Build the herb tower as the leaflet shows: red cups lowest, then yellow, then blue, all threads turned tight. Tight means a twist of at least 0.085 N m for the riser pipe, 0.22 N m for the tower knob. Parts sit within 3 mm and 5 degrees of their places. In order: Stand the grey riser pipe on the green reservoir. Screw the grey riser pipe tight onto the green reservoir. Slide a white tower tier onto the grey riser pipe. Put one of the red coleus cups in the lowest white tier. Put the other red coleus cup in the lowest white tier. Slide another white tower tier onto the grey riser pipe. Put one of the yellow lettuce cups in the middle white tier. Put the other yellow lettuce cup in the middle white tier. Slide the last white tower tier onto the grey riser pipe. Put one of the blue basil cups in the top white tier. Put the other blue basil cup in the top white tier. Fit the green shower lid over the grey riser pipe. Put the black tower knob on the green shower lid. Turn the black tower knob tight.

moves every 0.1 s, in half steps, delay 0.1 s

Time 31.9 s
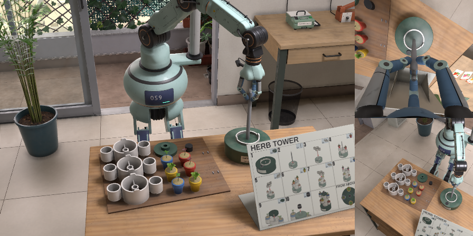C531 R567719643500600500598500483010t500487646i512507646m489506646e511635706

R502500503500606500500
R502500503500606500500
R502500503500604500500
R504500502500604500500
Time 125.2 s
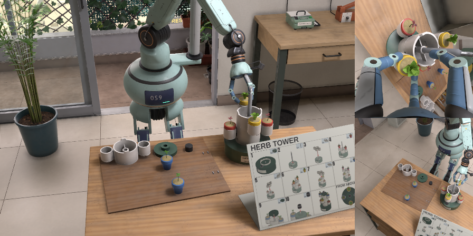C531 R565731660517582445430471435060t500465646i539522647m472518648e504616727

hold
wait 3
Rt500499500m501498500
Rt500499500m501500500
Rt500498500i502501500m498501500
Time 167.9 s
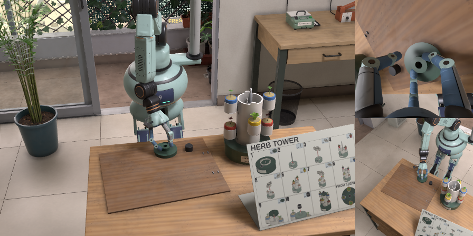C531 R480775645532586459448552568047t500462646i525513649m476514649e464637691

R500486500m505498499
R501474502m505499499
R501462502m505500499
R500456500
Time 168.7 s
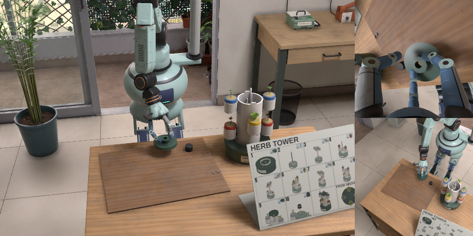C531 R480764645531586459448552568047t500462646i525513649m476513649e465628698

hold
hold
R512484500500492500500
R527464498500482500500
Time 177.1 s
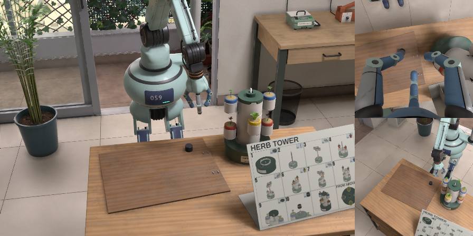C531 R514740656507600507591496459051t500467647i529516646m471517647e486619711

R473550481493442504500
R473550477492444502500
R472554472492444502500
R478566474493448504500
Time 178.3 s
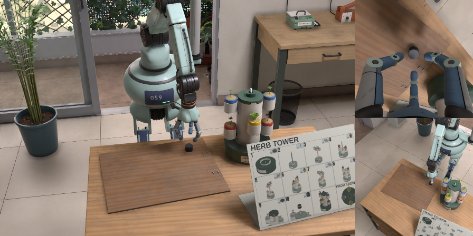C531 R505767648500600500596500527051t500467647i529516646m471517647e488634696

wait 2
R500516500
R500534500
R502546499
R502546499
R500542500
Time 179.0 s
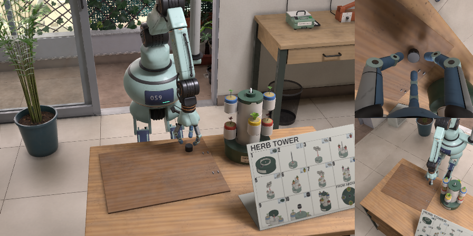C531 R505775648500600501596500527051t500467647i529516646m471517647e490639692

R500534500
R500520500
hold
hold
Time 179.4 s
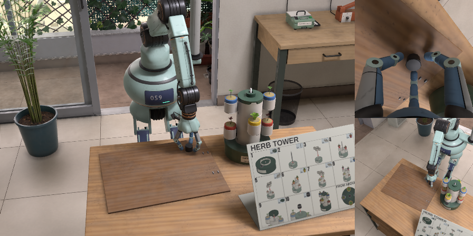C531 R505781648500600500596500527051t500467647i529516646m471517647e490643690

hold
Rt500506500i496498500m505497500
hold
Rt500506499i496498500m505497499
Rt500506499i496498500m505497499
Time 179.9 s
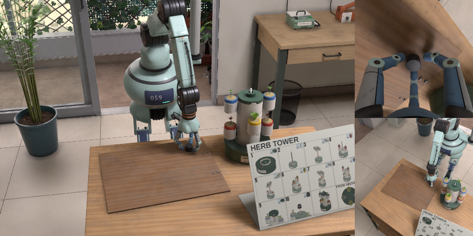C531 R505781648500600500596500527041t500472647i525515646m476514647e490643690

Rt500506500i496498500m505497500
Ri496498500
Rt500504500i496498500m504498500
Rt500501500i496498500m500499500
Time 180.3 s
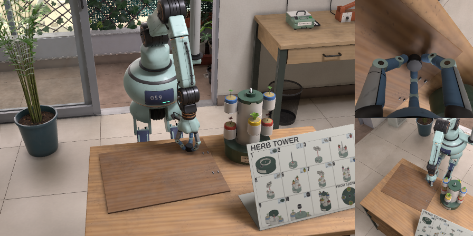C531 R505781648500600500596500527031t500478647i522513646m480512647e490643690

Ri499499500
Rt500507497i493496497m508495496
Rt500513494i487492493m516491492
Ri486492493m516491492
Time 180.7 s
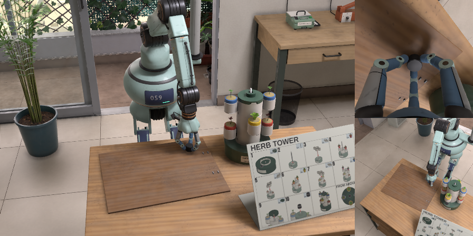C531 R505781648500600500596500527028t500479646i520512646m481511646e490643690

R500494500m515492493
R500480500t500511496
R500468500
R500458500
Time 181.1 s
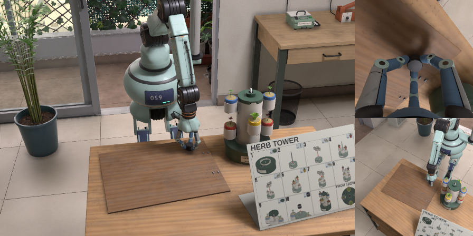C531 R505778648500600500596500527027t500480646i519512646m481511646e490640691

R500458500
R500466500500500500500
R500480500
R500492500
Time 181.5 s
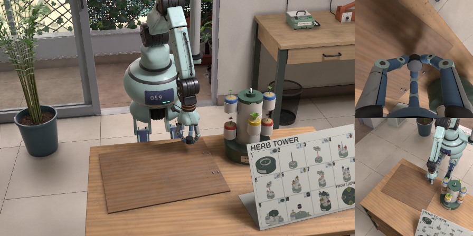C531 R505770648500600500596500527027t500480646i519512646m481511646e489635695

R500498500
hold
hold
R505486509500492500500
R512470521500480500500
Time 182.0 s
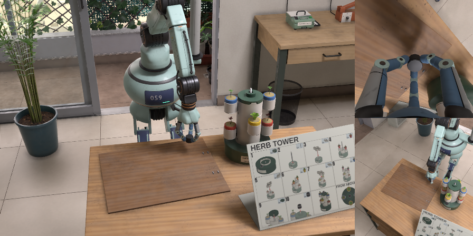C531 R505769648500600500596500528027t500480646i519512646m481511646e489634696

R519450533500468500500
R524438537500460500500
R531428538500454500500
R536424535500452500500
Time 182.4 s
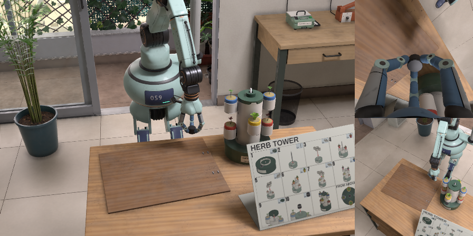C531 R509757655500600500586500552027t500480646i519512646m481511646e489624706

R539426531502452499500t500512494i485491492m516491492
R542424524503452501500t500514494i483490491m518490491
R545424518501452502500t500515492i481489489m520489489
R548422512500452500500t500515493
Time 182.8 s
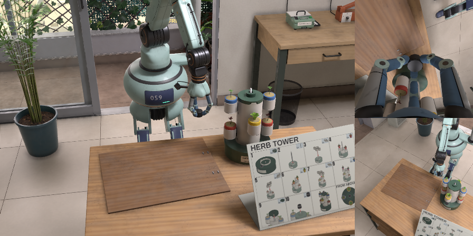C531 R520739662500600500558501582027t500480646i519511646m482511646e489616717

R551424508502452499500t500513495i484490492m517491492
R553424504502452499500t500511495i486491493m515492493
R556428498500452500500t500513495i484490492m517491492
R559432494500450500500t500510495i487492493m514492493
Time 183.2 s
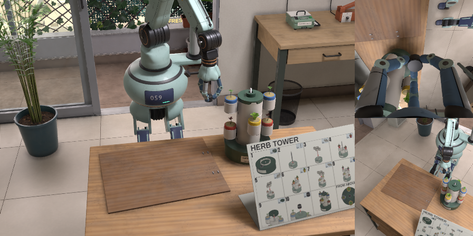C531 R529724663500600500529500596027t500480646i519511646m481511646e489613723

R563438489502452499500t500511495i486492493m515492493
R568442486502452499500m514493493
R570450481500452500500m515492493
R572452477500452500500t500513494i483490491m517491491
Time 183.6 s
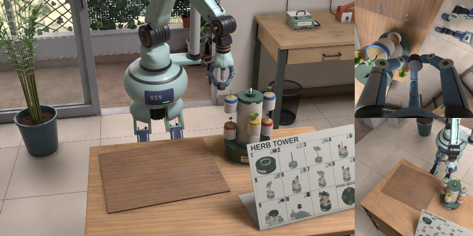C531 R546709659500600500488500599027t500480646i520511646m482511646e494615722

R571456475500454500500t500511495i485492493m515492493
R567462476499458498500i486492494m514493494
R551474480499468498500t500512494i484491492m516491492
R533482486500480500500t500510495i486492493m514492493
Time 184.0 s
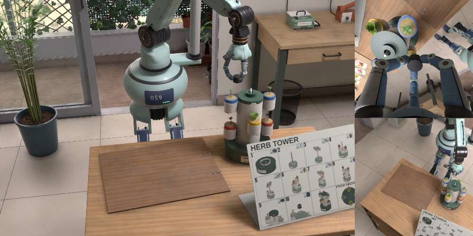C531 R558702655500600500460500592027t500480646i520512646m481511646e502621718

R517490493500490500500
Rt500510496
R500500500
Rm515493494
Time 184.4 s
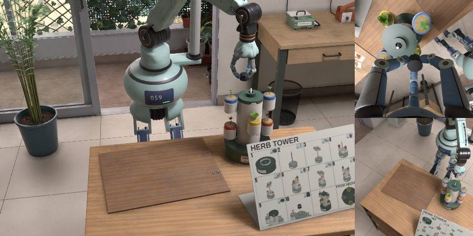C531 R562700653500600500454500589027t500480646i519512646m481511646e504622717

hold
hold
hold
R511504482500496500500
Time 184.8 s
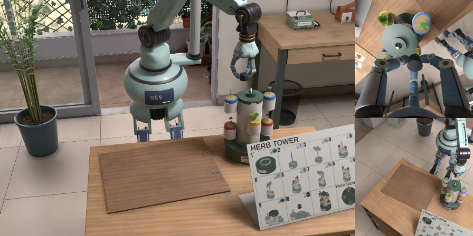C531 R562700653500600500454500589027t500480646i520511646m482511647e504622717

R520510463500494500500
R525514451500492500500
R526516453500492500500
R517520469
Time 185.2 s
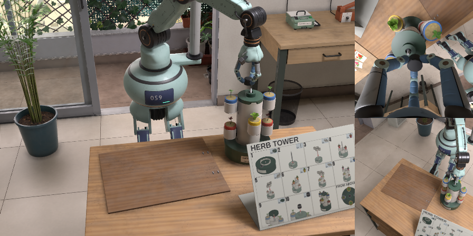C531 R566702644500600500450500586027t500480646i520511646m482511647e509631709

R508524486
R502522496499498498500
R500520500
R500512500
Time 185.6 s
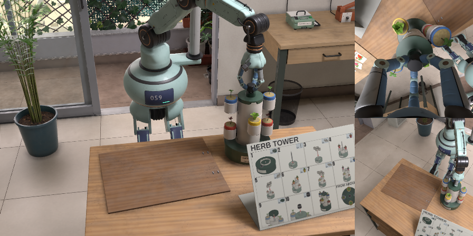C531 R567707642500600500448500586027t500480646i520511646m482511647e511634708

R500506500
Rt500511495i485492493m515492492
Rt500513495i483491492m517491491
Rt500514493i481490490m519490489
Rt500515493i480489489m520489489
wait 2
R500502500500544500500
R499502498500588500500
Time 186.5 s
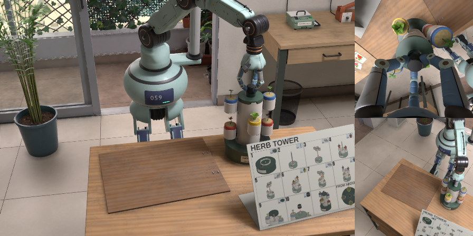C531 R567708642500600500459500591026t500480646i520511646m482511646e511633708

R499504498500606500500
R497504499500608500500
R497502499500606500500
R497502499500606500500
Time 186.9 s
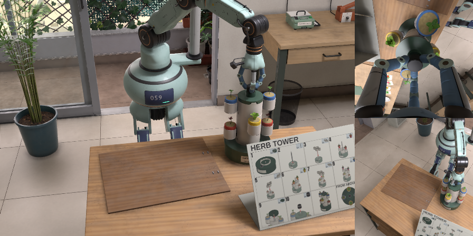C531 R567708642500600500536500593026t500480646i520511646m482511646e510633708

R498504501500606500500
R498504501500608500500
R498502501502608499500
R498504501502606499500
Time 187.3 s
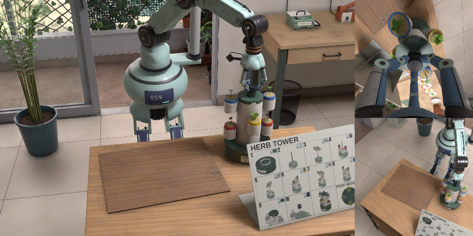C531 R566708642500600500592500540026t500480646i520511646m482511646e510633708

R499504503500606500500
R501502502500606500500
R501504502500606500500
R501504502500608500500i479491489
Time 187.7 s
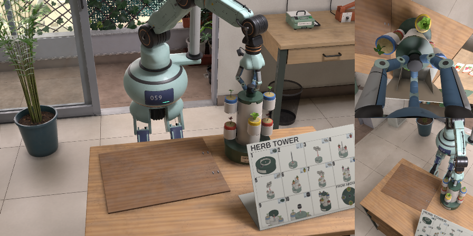C531 R566708643500600500593500463026t500480646i520511646m482511646e510633708

R501504502500606500500
R501504502500606500500
R501504502500604500500
R503504501500606500500
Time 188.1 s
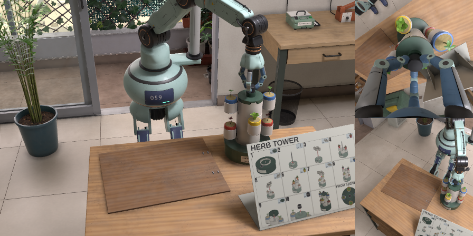C531 R566708643500600500549500413026t500480646i519511646m482511646e510632708

R503504501500608500500
R503504501500606500500
R502504499499606498500
R502504499499606498500
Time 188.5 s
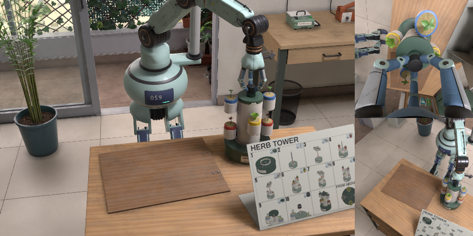C531 R567708643500600500472500404026t500480646i519512646m482511646e510633708

R502504499500606500500
R503504498502608499500
R503504498500606500500
R501504497500604500500
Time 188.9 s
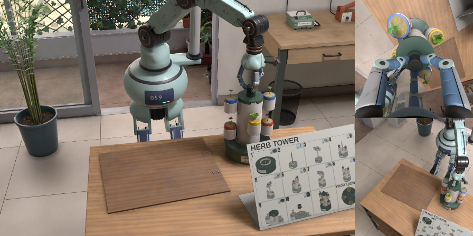C531 R567708643500600500408500461026t500480646i519512646m482511646e511633708

R501504497500606500500
R501504497500608500500
R501504497500606500500
R501504497500600500500
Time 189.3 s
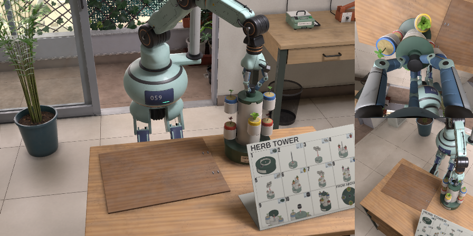C531 R568708643500600500404500529026t500480646i519512646m482511646e511633708

R499504498500562500500
R500504500500522500500
hold
hold
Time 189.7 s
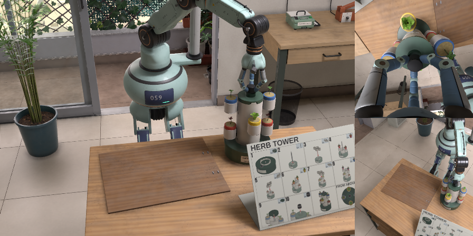C531 R567708643500600500422500562027t500480646i520512646m482511646e511634708

Rt500511496i485492493m515492493
Rt500504499i495497498m505497498
Rt500499500i501501500m499500500
Rt500497500i502502500m497502500
Rt500495500i504502500m496502500
Rt500492500i505503500m495503500
Rt500494500
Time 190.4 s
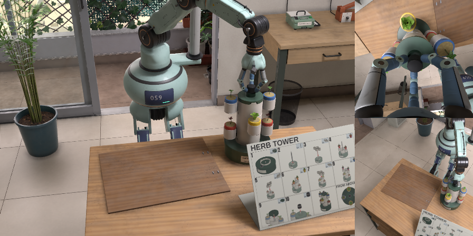C531 R568708642500600500421500562035t500476646i523514646m478513646e511634708

Rt500497500i501500500
R500498500500494500500
R500500500500456500500
R498500501500416500500
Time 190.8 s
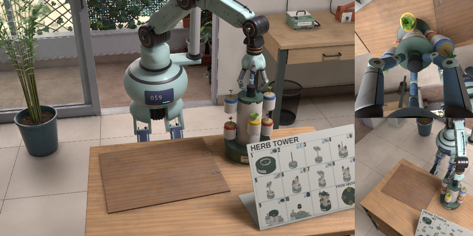C531 R568708643500600500414500551042t500471646i525514646m475515646e511634708

R498500501500398500500i500500501
R498500501500396500500
R498500501500394500500
R497500499500394500500
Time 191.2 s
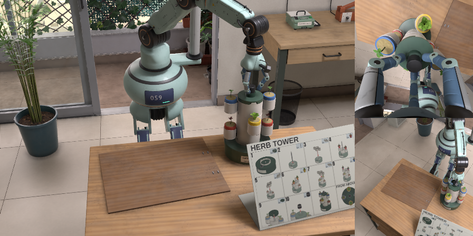C531 R567708643500600500401500486042t500471646i525514647m475515646e511633708

R497500499500396500500
R500500500500394500500
R501500502500394500500
R500500500500396500500
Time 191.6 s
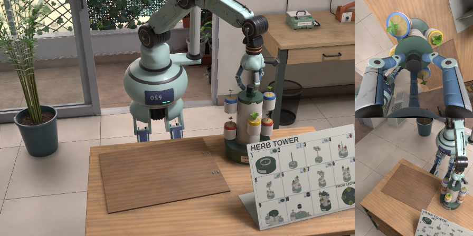C531 R567708643500600500449500414042t500471646i525514647m475515646e510633708

R500500500500394500500
R500500500501394502500
R500502500501396502500
R500502500500394500500
